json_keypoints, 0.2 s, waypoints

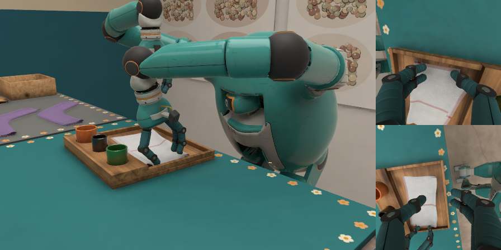R 364 -173 154, -1 1 -100, -98 21 2, 48, tips 0 -33 145, 12 32 147, -12 32 147. L 493 36 37, -28 3 -96, 96 -6 -28, 47, tips 0 33 145, 12 -31 146, -12 -31 147. Base. Camera 994 633 341, -66 -69 -28, -72 69 0
{"right": {"points": [365.5, -174.1, 273.9, 397.0, -179.7, 153.4, 330.9, -165.6, 154.4], "thumb": [0.0, -32.7, 145.3], "index": [11.5, 32.2, 146.9], "middle": [-11.5, 31.6, 146.9]}, "left": {"points": [526.8, 32.6, 152.6, 525.3, 33.6, 28.0, 461.4, 37.7, 46.7], "thumb": [0.0, 32.6, 145.0], "index": [11.5, -31.3, 146.5], "middle": [-11.5, -31.1, 146.5]}, "base": [0.0, 0.0, 0.000]}

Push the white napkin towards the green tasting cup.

{"right": {"points": [365.7, -173.9, 273.6, 397.2, -179.5, 153.1, 331.0, -165.4, 154.2], "thumb": [0.0, -32.9, 145.3], "index": [11.5, 32.3, 146.8], "middle": [-11.5, 31.7, 146.8]}, "left": {"points": [531.1, 31.6, 150.7, 531.2, 32.7, 25.7, 463.8, 36.9, 45.4], "thumb": [0.0, 36.8, 145.5], "index": [11.5, -31.2, 146.5], "middle": [-11.5, -31.0, 146.6]}, "base": [0.0, 0.1, 0.000]}
